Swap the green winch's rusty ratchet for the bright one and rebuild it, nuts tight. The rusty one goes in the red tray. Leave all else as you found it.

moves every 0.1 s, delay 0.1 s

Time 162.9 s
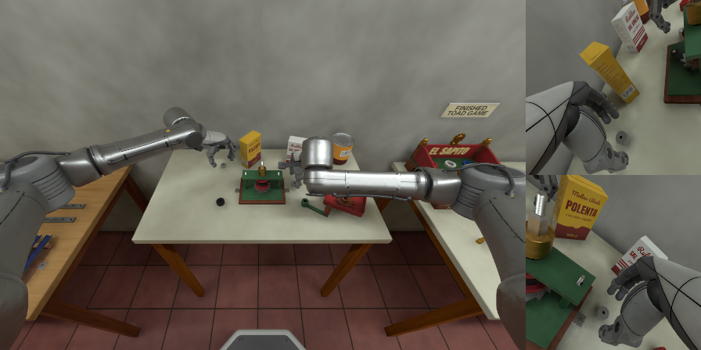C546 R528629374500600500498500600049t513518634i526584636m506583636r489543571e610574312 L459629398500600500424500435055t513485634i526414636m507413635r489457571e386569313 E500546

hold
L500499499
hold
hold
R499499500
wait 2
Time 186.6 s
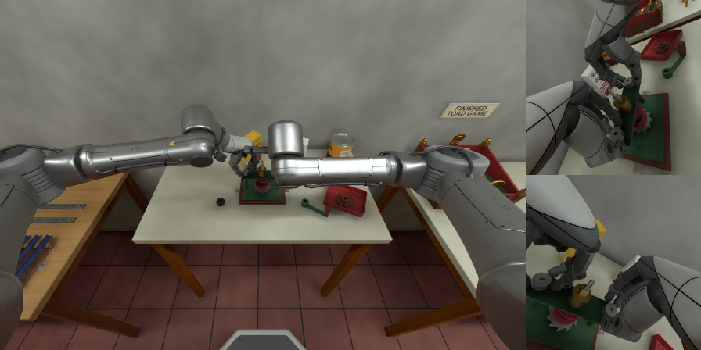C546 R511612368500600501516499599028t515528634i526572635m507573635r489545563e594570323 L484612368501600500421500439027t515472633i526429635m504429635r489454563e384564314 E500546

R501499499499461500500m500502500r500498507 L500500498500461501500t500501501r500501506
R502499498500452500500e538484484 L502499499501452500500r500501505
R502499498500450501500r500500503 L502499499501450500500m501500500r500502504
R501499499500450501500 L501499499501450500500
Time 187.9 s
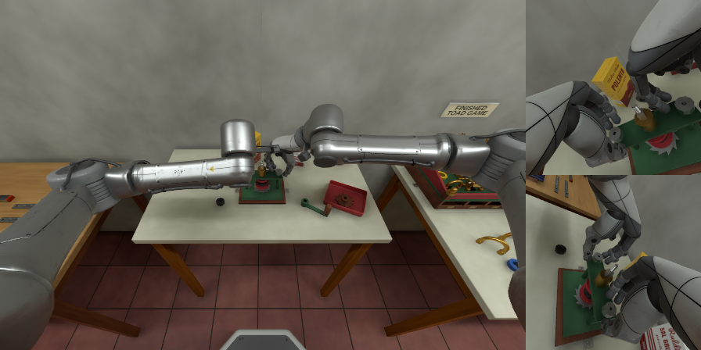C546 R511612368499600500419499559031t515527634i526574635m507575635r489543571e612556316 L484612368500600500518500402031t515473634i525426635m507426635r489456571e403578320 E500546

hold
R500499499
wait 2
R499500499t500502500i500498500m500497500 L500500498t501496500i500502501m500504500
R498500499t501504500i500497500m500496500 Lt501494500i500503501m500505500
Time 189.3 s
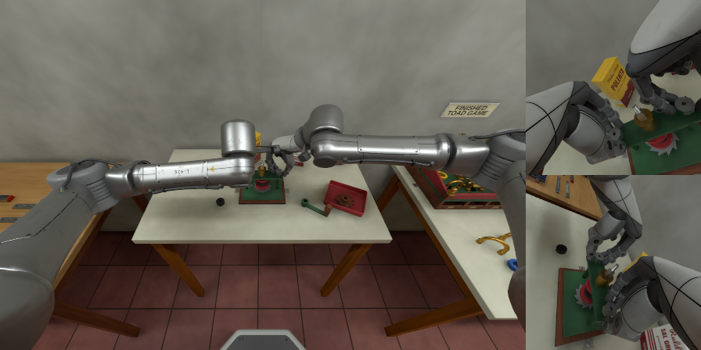C546 R511612368499600500419499558020t515529634i526566635m507564636r489543571e612556316 L484612368500600500518500402016t516468634i526436636m507434636r489456571e404578320 E500546

R500500498m500501500 Lt502476492i498511495m499513495
R500500498500502500500i500495500 L500499498500502500500t503474491i498513495m499514494r500500497
R500499499500511500500t500507499i499496498m500497499e497505501 L500499498500510500500t503471489i497514495m499515493r500500497
R500499499500520500500t502520495i498490496m499490496r500500498 L500499499500519500500t503469487i497515494m499517492r500500497
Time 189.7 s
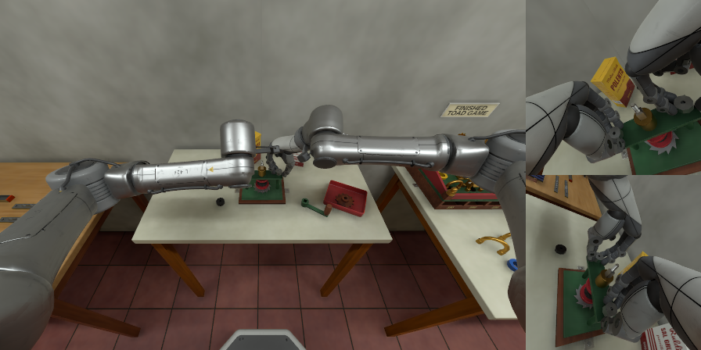C546 R511613368499600500423499564018t515530634i526563636m507565635r489543571e612557316 L484613368500600500511500401012t516465634i526437635m506436635r489456568e402577319 E500546

R500499498500523500500t503532488i497484493m499485492r500500497 L499499499501523500500t502476491i497512496m500514494r500500497
R500499499500524500500t503533486i496482492m499484491r500500497 L499499499501524500500t502474490i497513495r500499497
R500499499500525500500t503532486i496481492m499483491r500500497 L500499499500525500500t502471488i497514494m500515492r500499497
R499499499501524499500t503532486m499483492r500500497 L500499499499525500500t503468486i497517493m499517492r500499497
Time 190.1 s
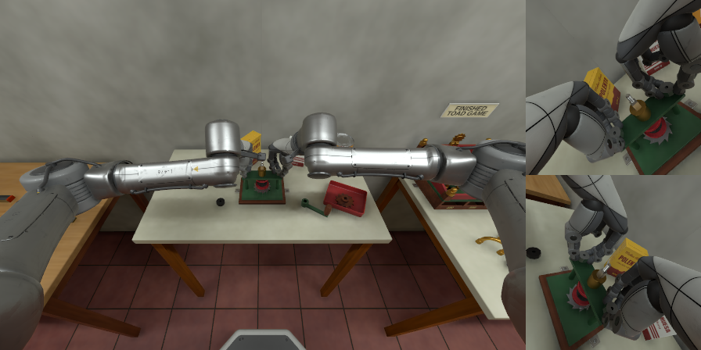C546 R511613368499600500450500587011t516535633i526561635m506563634r489544568e609563316 L484613368499600500476500403012t516464634i525436636m507437635r489456564e393574316 E500546

R500499499501525499500t503532486r500500497e484508508 L501499499500525499500t503466485i497518492m499518491r500499497e483487494
R499499499500524500500t503532486i494484493m500485493r500500497 L501499499500523499500t503467485
R499499499500515500500t503532486m500484492r500501497 L501499499500515499500t503466484m500517491r500499499
Rt503532486r500501497 Lt503467484r500499499
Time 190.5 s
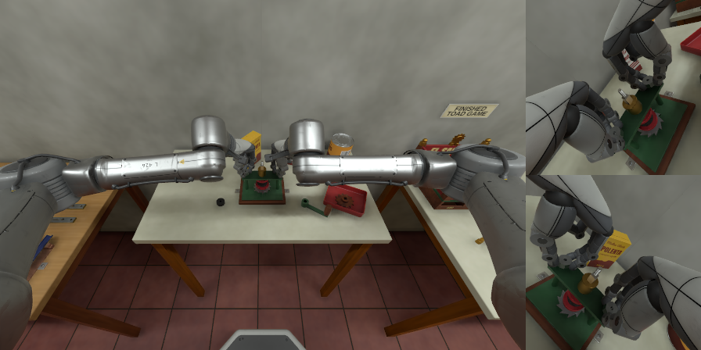C546 R511613368499600501478499598011t516534633i528560635m506563635r489544564e604567319 L484613368500600500449500414011t516464634i525436635m506437635r489454561e388570314 E500546

Rt503532486 L501499499500503500500t502467485
Rt503532486i494483492r500501498 Lt502467485
Rt503532486 Lt502467485
R499499499500503500500t503532486m498484492r500501499 L501499499500503500500t502467485
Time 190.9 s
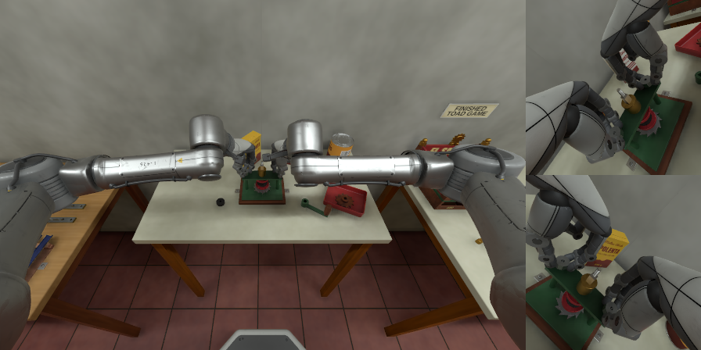C546 R511613368499600501478499598011t516534633i528560635m507563635r489545561e604567319 L484613368500600500448500414011t516464634i525436635m506437635r489454560e387570314 E500546

R499499499500512500500t503532486r500501499 L501499499500512500500t502467485
R499499499500521500500t503532486 L501499499500521500500t502467485
R499499499500525499500t503532486 L501499499500526500500t501467485
R499499499500525499500t503532486 L501499499500526500500t501467485
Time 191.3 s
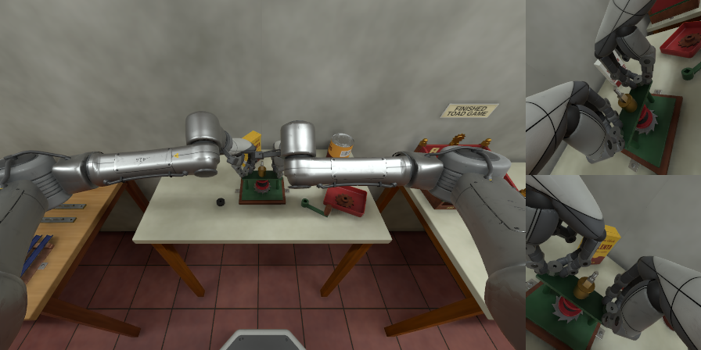C546 R511613368500600501503499600011t516534633i527559635m506564635r489546560e598570321 L484613368499600501429500429012t516465634i525435635m506438635r489454560e385566314 E500546

R500499499500516499500t504534485i494482492m500480490 L502499499500517500500t501466485m500516492
R502499499500506500500t503534486i495484494m500479490 L503498497t501467485i497521491m500513493
Rt503534486i496485494 L503498497499502500500t501467485m500511494
R503499498t503534485 Lt501467486
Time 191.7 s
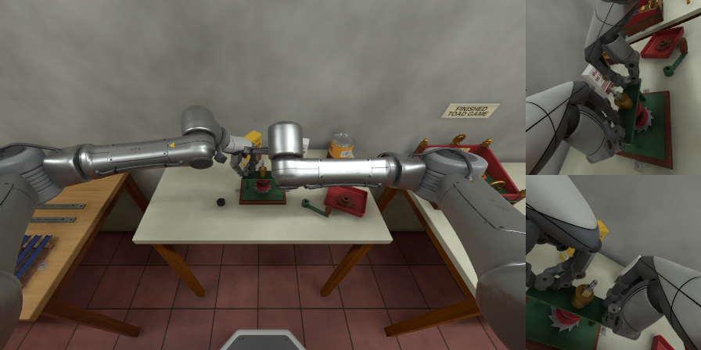C546 R511613368500600501517499599009t516535633i525557635m504564635r489546560e594571322 L484613368500600501420500440010t516464633i527435635m507441634r489454560e384563313 E500546

Rt503534485m501478489 Lt501467485i495520492
Rt503534485 L501499498500500500500t501467485
Rt503534485 Lt501467485
Rt502534485m498478489 L502498498t501467485
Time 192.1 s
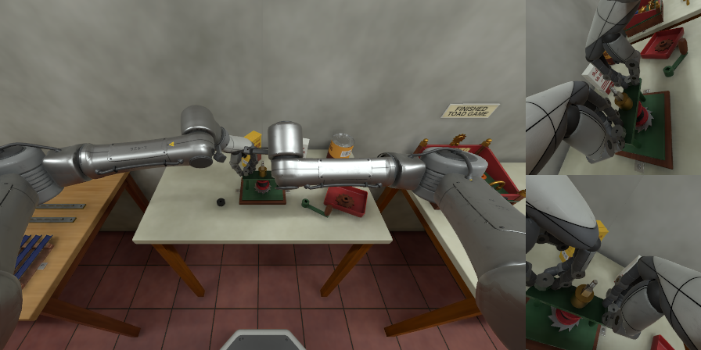C546 R511613368500600501517499599009t516535633i526557635m508565636r489546560e594571322 L484613368500600500420501440010t516464633i527435636m507441634r489454560e384563313 E500546

Rt502534485 Lt501467485
Rt502534485 L501499499t501467485
Rt503534485i496486493m495480490 Lt501467485
Rt503534485 Lt501467485m498510494
Rt503534485m495479490 Lt500467485
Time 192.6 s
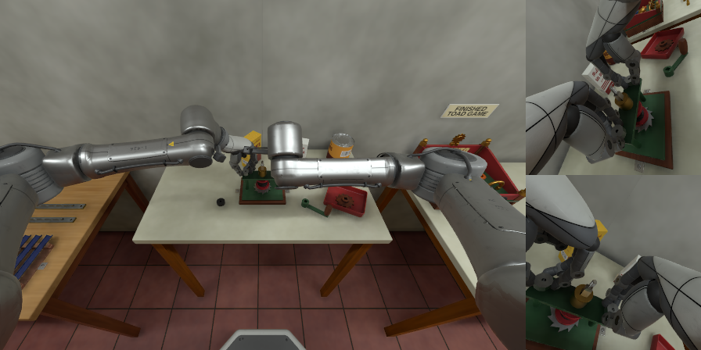C546 R511613368500600501517499598010t516535634i526557635m510565636r489546560e594571323 L484613369500600500420500440010t516464633i527435636m507441634r489454560e384563313 E500546

Rt503534485m495477488 Lt500467485
Rt503534485 Lt500467485i496521491
Rt503534485i496486494m495478489 Lt500467485m500508496
Rt503534485 Lt500467485
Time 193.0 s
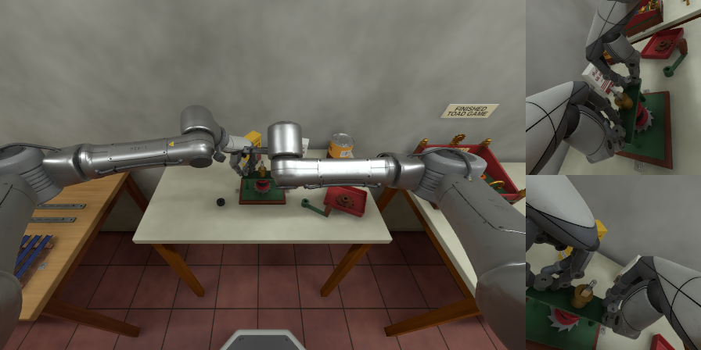C546 R511613368500600501517499598009t516535634i527557635m508565636r489546560e594571323 L484613369500600500420500440008t516464633i528435635m505443632r489454560e384563314 E500546

Rt503534485m498477487 Lt500467485i494521491
Rt501519493i497493497m504487493 Lt499481494i496512496m500503499
R502498500t500501500i499500500m505501500 Lt500498500i500501500m500500499
Rt500499500i499500500m504503501 Lt500501500i501500500m500499500
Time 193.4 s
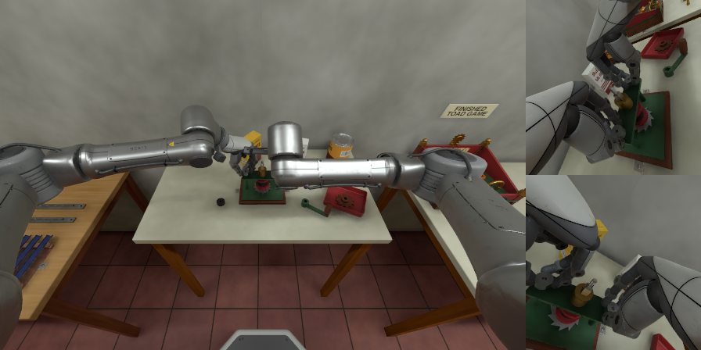C546 R511613368500600501517499598010t516535634i528558635m503564636r489546560e594571323 L483613369500600500420500440010t516465634i526434636m505443633r489454560e384563314 E500546

Rt500499500i499500500m502502501 L501499499500500500500i501499500
Rt500500499i499500499m501501500 L501499498t500500499m500499500
Rt500500499i499501499m501501499 L503498496i501499500m500498500
Rt499496499i500504499m500504499 L504498495500501501500t500503500i501496500m500495500
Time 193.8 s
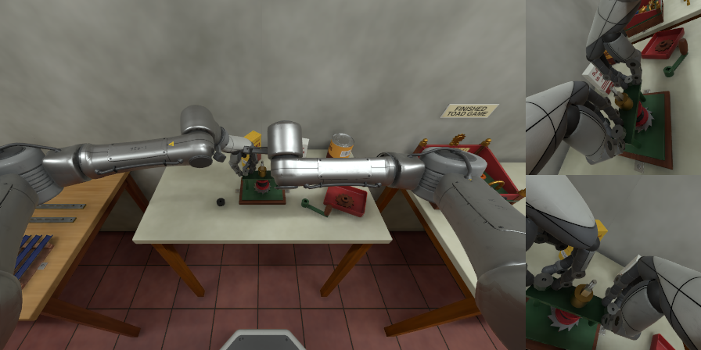C546 R511613368500600501517499598014t516533633i527559635m506567636r489546560e594571323 L484613368500600500420500440013t516466633i528432636m505442633r489454560e384563313 E500546

R502498499500500500500t499493500i501513500m501508499r500498505 Lt499508500i500492499m501486501r500502505
R503494499t498491501i499520500m501510499r500497507 Li498494500m501482502r500503507
R502486498t499492501i499519500m501508500r500498508 Lt499504501i498497500m502481503r500503507
R502482497500496500500t499496501i498509501m500504500r500499506 L501498499m501493501r500501506
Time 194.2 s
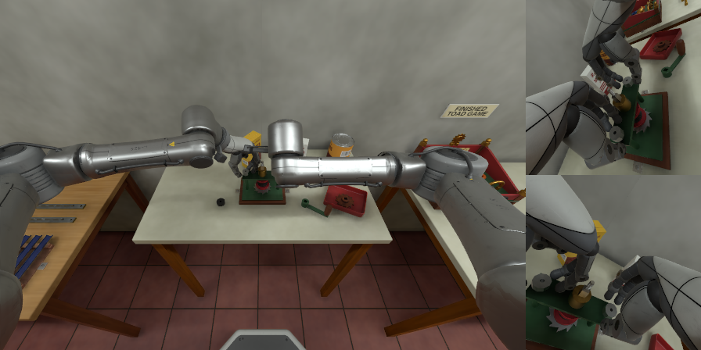C546 R511610368500600501518499598037t514524634i527577634m507577635r489543567e594570323 L484613368500600500419500441032t515474634i526426636m506424635r489457567e384563314 E500546

R505484495500489500500t500499500i499501501r500500504 Lm501501501r500500504
R512489492500483500500 L500499499500491500500t500499500m500504500
R519495487500481500500t500501500 L501500499500471500500r500500502
R522501484500481500500r500500501 L501500499500456500500r500500501
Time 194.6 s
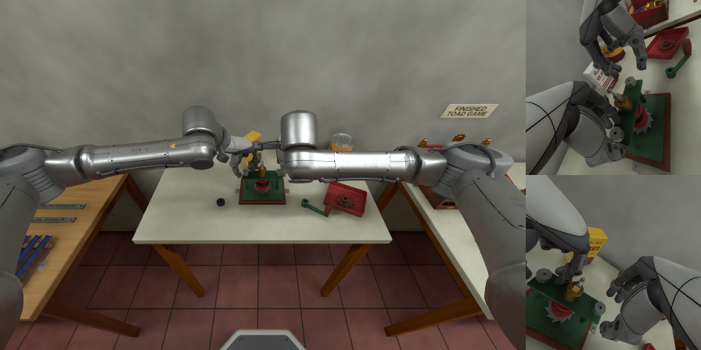C546 R516606365500600501496499600039t514523634i526578635m507578635r489543571e604566319 L484613368500600499432499426031t515473634i526426636m507425635r489457571e386566314 E500546

R523506483499481500500 L501499499501451500500
R523509484499481500500e537494475 L501499499501450500500
R522513485500481500500e534495474 L501499499501450500500
R520517486500481500500 L500499499501459501500
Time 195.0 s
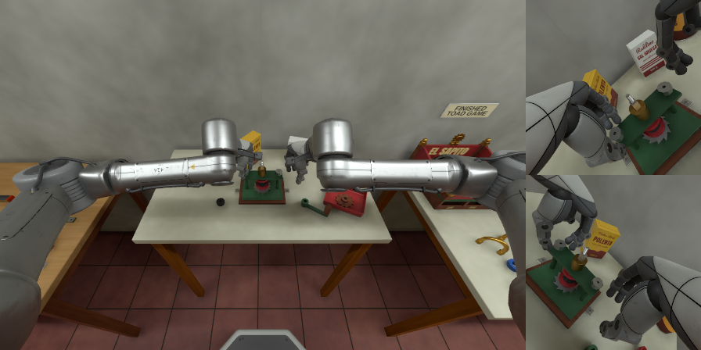C546 R525609358500600501468499595039t514523634i526578635m507578635r489543571e619564309 L484613368501600500499500400031t515473634i526426636m507426635r489457571e398576318 E500546

R517519487499481500500 L500499499500479501500
R514521489499481500500 L500499499500494501500
R511524491500481500500
R508524493500481500500
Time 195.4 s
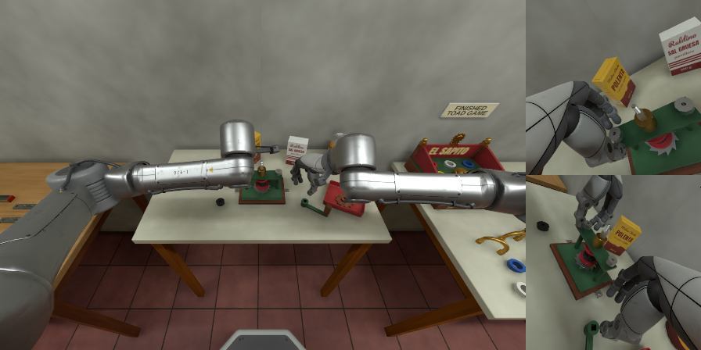C546 R532619354501600501442500581039t514523634i526578635m507578635r489543571e629564299 L484612368501600500518500402031t515473634i526426636m507426635r489457571e403578320 E500546

R505522496499482500500
R502517497499482500500
R501513498500481500500
R500507499500485501500
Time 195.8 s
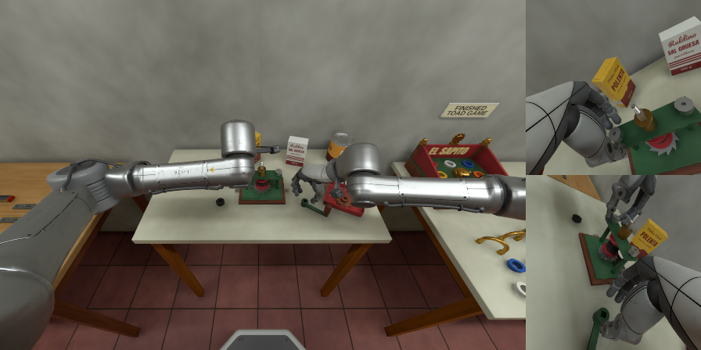C546 R533627353501600500421500562039t514523634i526578635m507578635r489543571e630562297 L484612368500600500518500402031t515473634i526426636m507426635r489457571e403578320 E500546

R500502500500493501500
R500500499500498500500
hold
hold
hold
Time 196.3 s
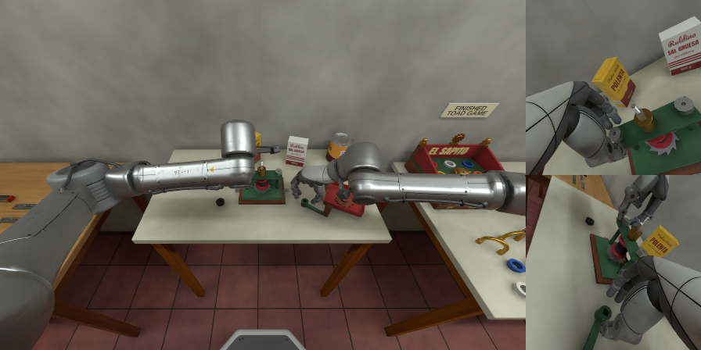C546 R533628353500600500417500556039t514523634i526578635m507578635r489543571e631561297 L484612368500600500518500402031t515473634i526426636m507426635r489457571e403578320 E500546

hold
R498499499 L499499499
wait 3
R500505499t501503500i500497500m500497500 L499500499t501497500i500504500m500503500
R501511500t501505500i500495500m500495500 Lt501495500i500506500m500504500
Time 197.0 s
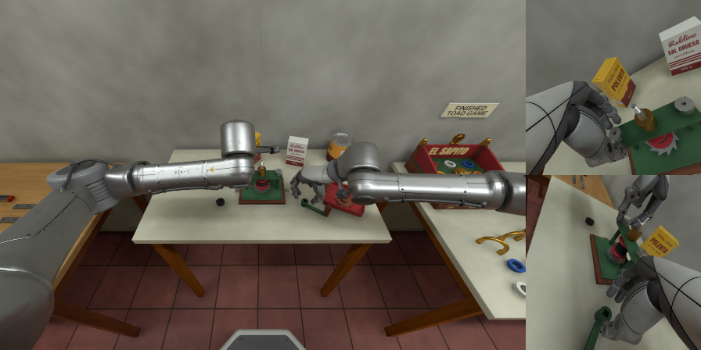C546 R533628353500600500417500556038t514523634i526578635m507578635r489543571e630561297 L484612368500600500518500402031t515473634i526426636m507426635r489457571e403578320 E500546

R501512500500499500500t501505500i500495500m500495500 L499500499t501495500i500506500m500504500
R500509499t501504500i500495500m500495500 Lt501495500i500506500m500504500
R499504499t501504500i500495500m500495500 Lt501496500i500506500m500504500
Rt501504500i500495500m500495500 Lt501496500i500506500m500504500
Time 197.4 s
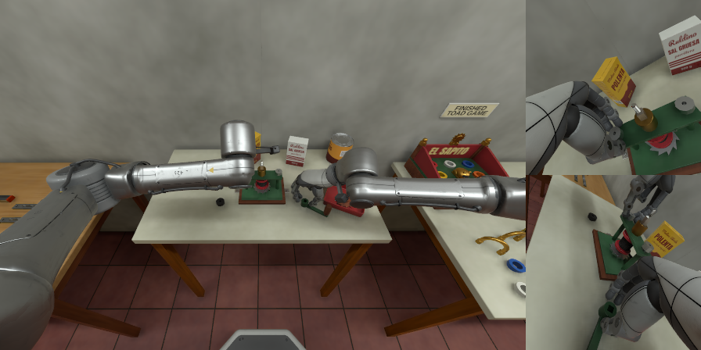C546 R533633353500600500417500556027t515529634i526572635m507572635r489543571e630564297 L484613368500600500518500402019t516467634i526434636m507431635r489457571e403578320 E500546

Rt501504500i500495500m500495500 Lt500501500m500505501
R500500499t501504500i500495500m500495500 Lt500499500i499503499m501500500
Rt501504500i500497500m500498500 Lt501490497i498506498m500503498r500500499
Rt500505499i499497499m500498499 Lt502480494i498510496m499506496r500500497
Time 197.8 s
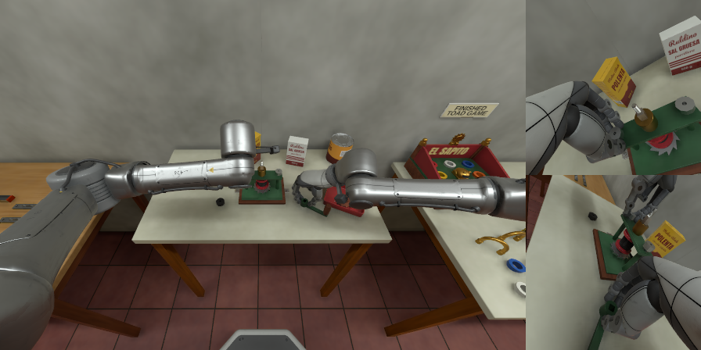C546 R533633353500600500417500556019t515532635i526567636m507567636r489543571e630564297 L484613368500600500518500402016t516467635i526436636m507433635r489457571e403578320 E500546

Rt501514496i498494498m500494497r500500497 Lt503475491i497513495m499510495
Rt502521492i498490496m500490495 L499499499500502500500t502477492r500500497
Rt502522492i498489496m500489495r500500497 L499499499500510500500t502477492r500500497
Rt502522492i498487496m499488495r500500497 L499499499500519500500t502477492r500500497e482490495
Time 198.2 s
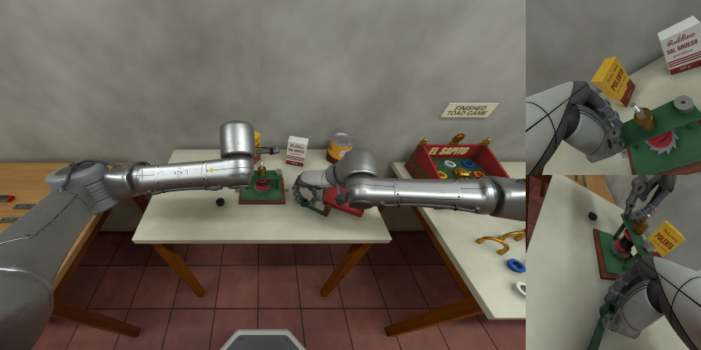C546 R533633353500600500417500556016t516534634i526566635m507566635r489543569e630564297 L484613368500600500512500401013t516465634i525437636m507434634r489457567e401578319 E500546

Rt502522493i498488496r500500497 L498499499500524500500t502477492m500509497r500500497
Rt502522492r500500497 L498499499500525500500t502477492r500499497
Rt502522493r500500497 L499499499500525500500t502477492i498515495m500508497r500499497
Rt502522492r500501497 L499499499500525499500t502477492m500507497r500499497
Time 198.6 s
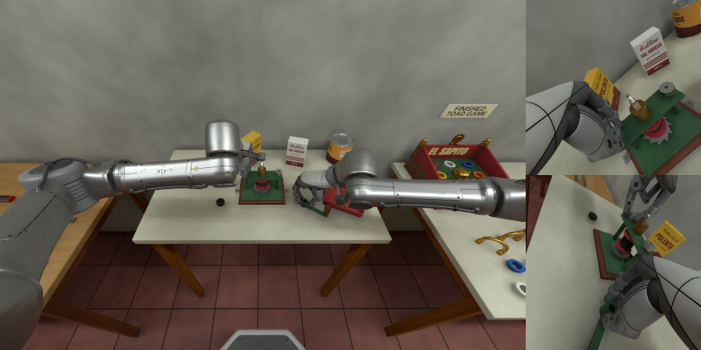C546 R534634353500600500417500556016t516534634i526566635m506566635r489543565e630564297 L484613368499600500476500403013t516465634i525435636m507436634r489456563e393574317 E500546

Rt502522492r500501497 L500499499500525499500t502477492r500499498
Rt502522492 L500499499500523499500t501478492r500499498
Rt501522492r500501498 L500499499500515499500t501478492r500498499
Rt501522493m500490496 Lt501478492i497516494m500505498
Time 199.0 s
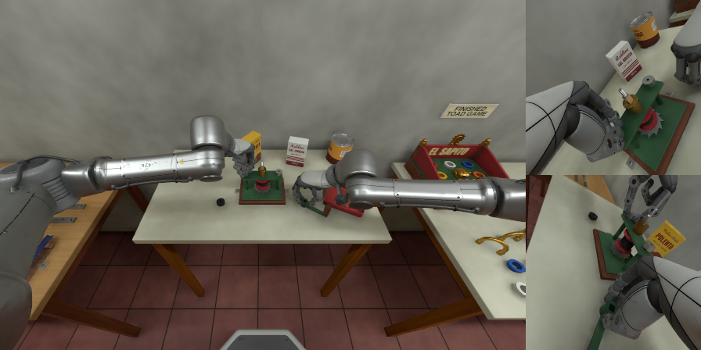C546 R534634353500600500417500556016t516534634i526566635m506566635r489545562e630564297 L484613368500600500449500414012t516464634i526435637m506437634r489454561e387570314 E500546

Rt501522493r500501499 L501499499500502500500t501478492
Rt501522492r500502499 Lt501478492m500504498
Rt501522492 Lt501478492
Rt501522492 Lt501478492
Rt501522492 Lt501478492
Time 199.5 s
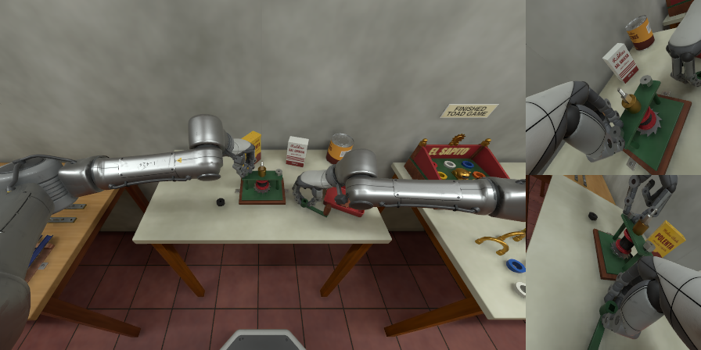C546 R534634353500600500417500556016t516534634i526566635m506566635r489547560e630564297 L484613368500600500448500415011t516464634i526435636m506437634r489454561e387570314 E500546

Rt501522492 Lt500478492
Rt501522492 Lt500478492
R501500499t501522492 Lt500478492
Rt501522492 Lt500478492
Rt501522492 Lt500478492
Rt501522492 Lt500478492
Rt500522492 L501499499500506500500t500478492
Rt500522492 L501499499500516500500t500478492
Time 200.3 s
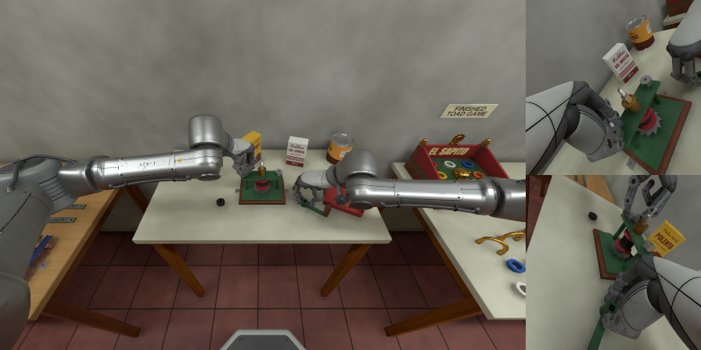C546 R534634353500600500417500556016t516534634i526566635m506566635r489547560e630564297 L484613368500600500447500415011t516464634i526435636m506437634r489454561e387570314 E500546

Rt500522492 L501499499500524500500t499478492m501503499
Rt500522492 L501499499500527500500t499478492i497517494e495481502
Rt500522492 L501499499500521500500t499478492m501502499
Rt500522492 L502499498500511500500t499478492m501500500
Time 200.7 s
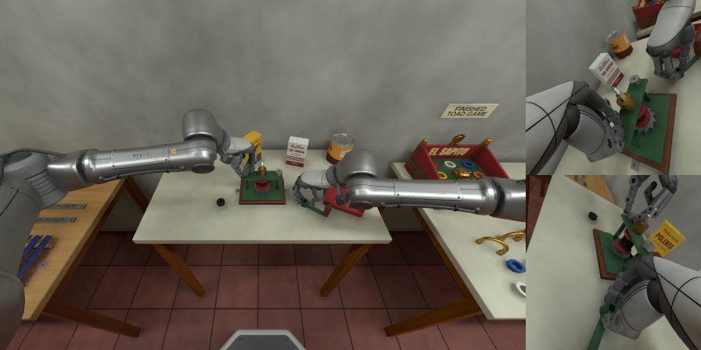C546 R534634353500600500417500556016t516534634i526566635m506566635r489547560e631564297 L483613368500600500423500436011t516464634i526434637m506440633r489454561e384563314 E500546

Rt500522492 Lt499478492i497517494
R500499499t500522492 Lt499479492i497518493m501498500
Rt500522492 Lt499479492i497519493
R500498499t500522492 Lt499489497i498510497m500499500
R500496499t500522492 L503498497t500501500i499500500m500500501
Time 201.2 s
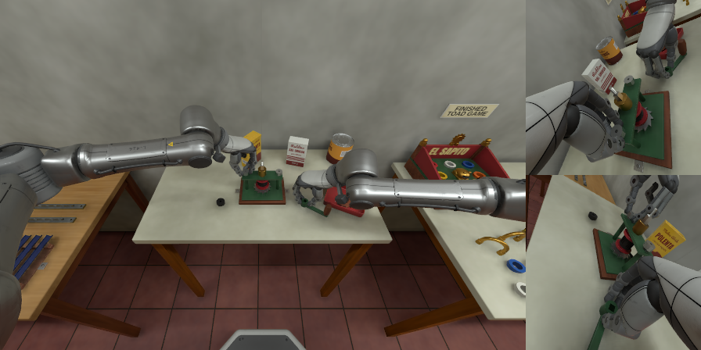C546 R534633353500600500417500556016t516534634i526566635m506566635r489547560e631564297 L483613368500600500420500440010t516464634i527434637m506440633r489454561e384563313 E500546

R500492499t500522492 Li500499500m500499500
R501488499t500522492e499489504
R498482500500504500500t500522492 L502498496t500500499i500499500m500497500
R491476502500511500500t500522492 Li500499500
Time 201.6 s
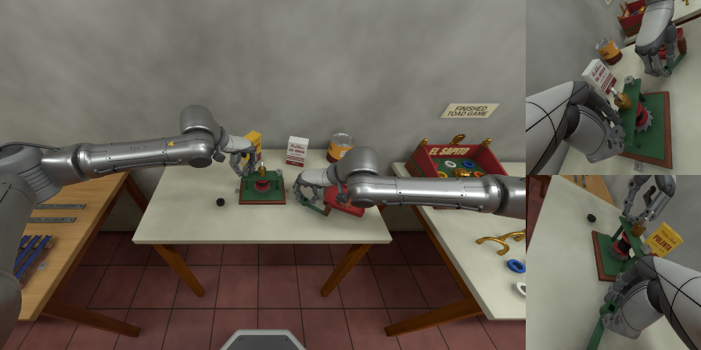C546 R534630353500600500417500556016t516534634i526566635m506566635r489547560e631561297 L483613368500600500420500441013t516466634i526432637m506440633r489454561e383563313 E500546

R484470504500517499500t499522493 Lt499504500i499495500m500492501
R479466507501518499500t499522493 Lt499508500i499491498m501486501r500502505
R475464509501518500500t499522493 L503493497t498510501i499487498m502479502r500501506
R474465510500519500500t499523492 L502485498t498510500m502479501r500501506
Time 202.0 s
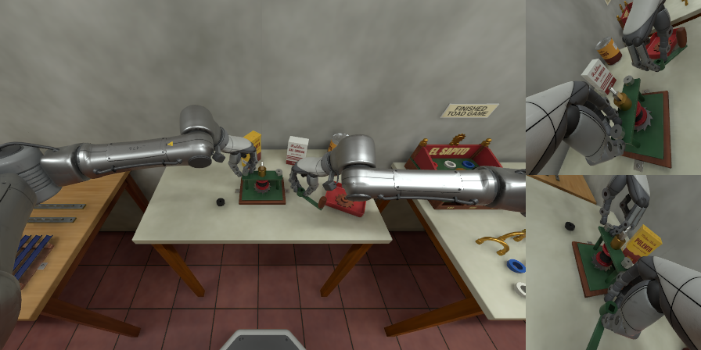C546 R527617356500600501433500574016t516533634i526565635m506565635r489547560e625562304 L484612368500600500419500441027t515471634i525426636m506430634r489455563e384562314 E500546

R472465510500519500500t499523492 L495480497500498500500t499506500i500496500m500492501r500501506
R471467510501518500500t499523492 L486477492500496500500m499500500
R470468511501518500500t499523492e463489530 L477486484500494500500i501502500m500504500r500501503
R469468511500518499500t499523492 L469502478500493500500
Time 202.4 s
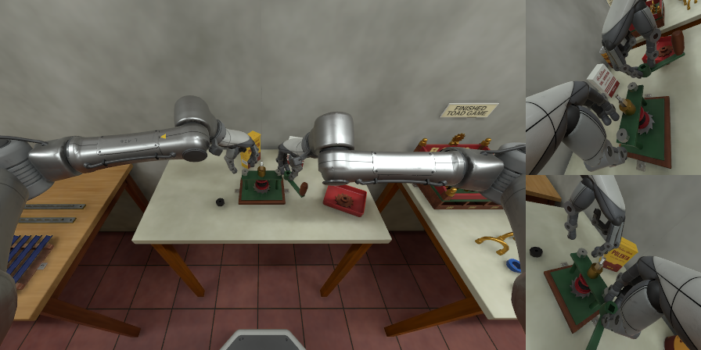C546 R514603361499600501457499590016t516533634i526565635m506565635r489547560e610559316 L480604365500600501422501438044t514478634i525419635m506418635r489456570e378558310 E500546

R469471511500518499500t499523492 L465519476499493500500m500501500
R468475511501518500500t499523492 L468530478499493500500e475512472
R473484509501518500500t499523492 L475537483500493500500
R482497506501518500500t499523492 L482541487500493501500
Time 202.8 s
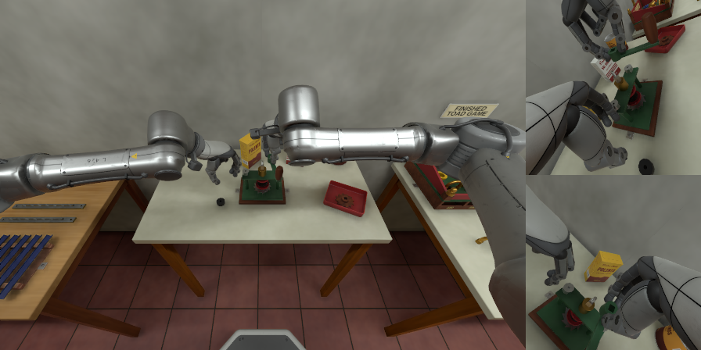C546 R501592366500600501483499599016t516533634i526565635m506565635r489547560e592554327 L467613356501600500429500430043t514479634i526420635m507420635r489456571e368563298 E500546

R491506503500514500500t499523492 L489538491500493501500
R498509501500507500500t499523492 L495530494500493500500
R501506500t499523492 L499519497500494500500
R501502499t499523492 L501508498
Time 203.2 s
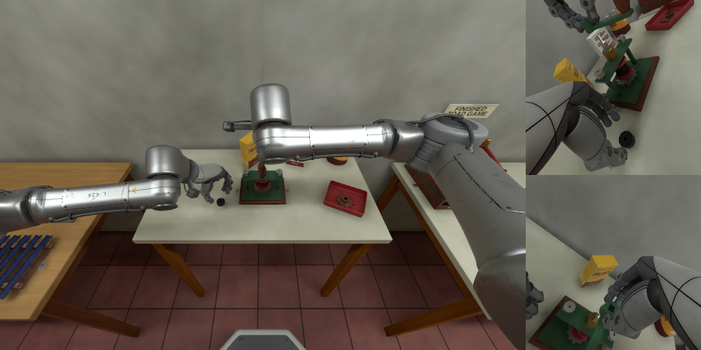C546 R498595368500600501500499600016t516533634i526565635m506565635r489547560e586557329 L462629353500600500437500423043t514479634i526420635m507420635r489456571e367573293 E500546

Rt499523492
Rt499523492
Rt499523492
Rt499523492
Rt498523492
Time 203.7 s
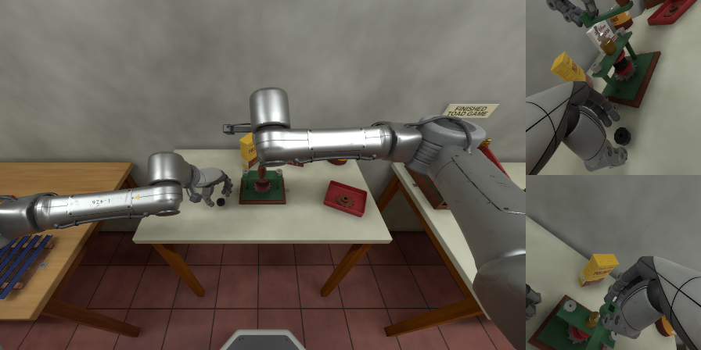C546 R497595368500600502500498600016t516533634i526565635m506565635r489547560e586557329 L462630353500600500438500422043t514479634i526420635m507420635r489456571e367574293 E500546

R502498499t498523492 L502498500
Rt498523492
Rt498523492
Rt498523492
Rt498523492
R501499499499500500500t498523492i499490497 L501500499t500499500i500501500m500501500
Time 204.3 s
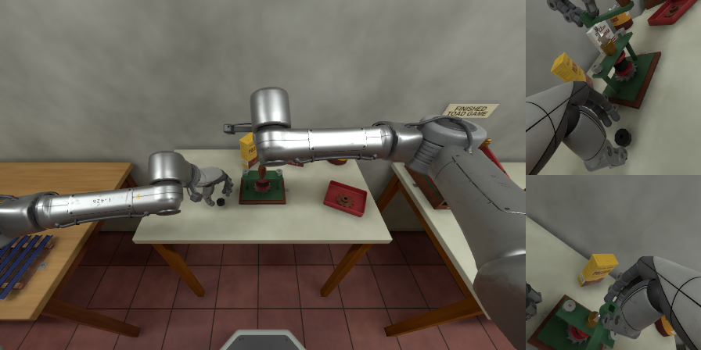C546 R498595368500600502499498600016t516533634i526565635m506565635r489547560e586557329 L462629353500600500438500422043t514479634i526420635m507420635r489456571e367574293 E500546

R502500499497499499500t498522492m500491497 L501505499500501500500t501496500i500504500m500505500
R501501500495498499500t498522492m500492497 L502510499500503500500
R501502500496499499500t498521493i498491497 L502511499500504500500t501496500i500504500m500505500
R501503499t498521493 L501509499500504500500t501497500i500504500m500505500
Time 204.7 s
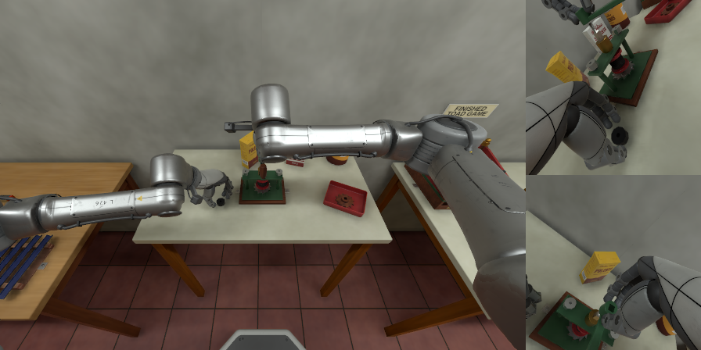C546 R498596368502600497498503600016t516533634i527565635m507565635r489547560e586556329 L463633353500600500435500424034t514475634i526424635m507425635r489456571e368576293 E500546

R501506498t498521493 L500505499t500497500i500504500
R501508498t497521493 Lt500497500i500504500m500505500
R501509499t497521493 Lt500497500i500504500m500505500
R501510499t497520493 Lt501497500i500504500m500505500
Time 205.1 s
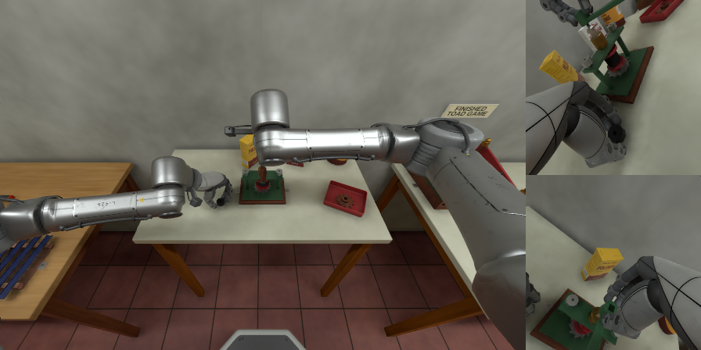C546 R498599368502600497498504600016t516533634i526565635m507565635r489547560e586559329 L462635353500600500434500425026t515472634i526429635m507431635r489456571e367576293 E500546

R501512499t497520493e500505499 Lt501496500i500504500m501500500
R501513499t497520493e500505499 Lt500501500i500504500m500499500
R501511499t497520493 Lt500497499i499501500m500503499
R501508499t497520493 Lt501489498i499504499m499507498r500500498
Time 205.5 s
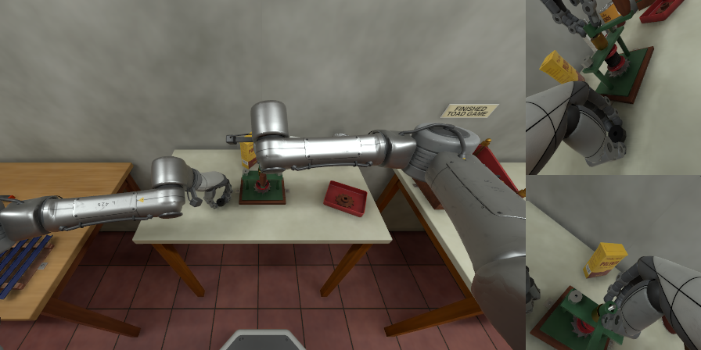C546 R498605368502600497498503600016t516533634i526565635m507565635r489547560e586561328 L462635353500600500434500425025t515472634i526432635m507431635r489456571e368576293 E500546

R501504498t497520493 Lt502484496i499505498m500508497r500500497
Rt497521493 Lt501487497i499504498m500505498r500500497
Rt497520493 L501499499t501487497i499506498m500506498r500500497
Rt497520493 Lt501487497r500500497
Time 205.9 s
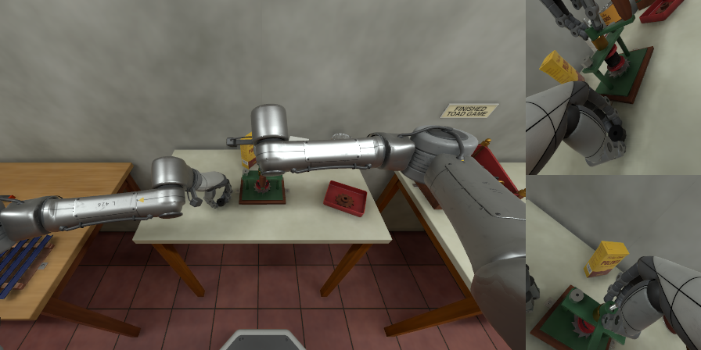C546 R498606368502600497498503600016t516533634i526565635m507565635r489547560e586562328 L462635353500600500434500425022t515470634i526431635m507432635r489456567e368576293 E500546

Rt497520493 L501499499t501487497r500500497
R501502499t497520493 Lt501488496m500507497r500499497
Rt498515495i499493498m500494498 Lt500488497r500499497
R501500498t499505499i500498500m500498500 Lt500488497r500499497
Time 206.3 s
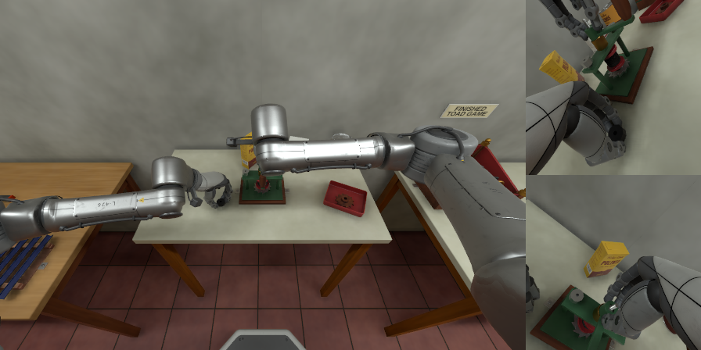C546 R498606368502600497498503600016t516533634i526565635m507565635r489547560e586562328 L463635353500600500434500425022t515470634i526431635m507432635r489455563e368576293 E500546

R501499498t500499500i500501500m500501500 Lt500488497
L501496499t500487497r500499498
R501499498i500501500m500501500 L501493499t500487497
Rt500499500i500501500m500501500 L501490499t500487497r500499499
